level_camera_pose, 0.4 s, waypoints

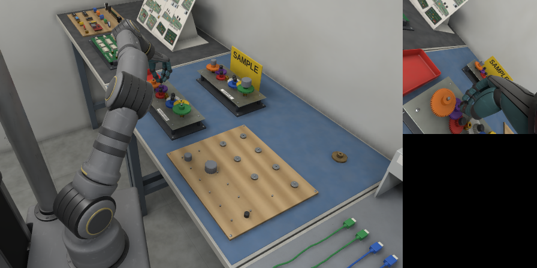R -130 579 992, 0 100 0, 81 0 58, 6, tips 13 30 104, 20 49 105, 5 49 106. Base. Camera 669, 1 64 77, 100 -1 0
R467645498500600500581500558006t500500500i500500500m500500500 B500500500

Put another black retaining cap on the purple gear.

R467647498500600500582500558000t500505499i500498499m501497499
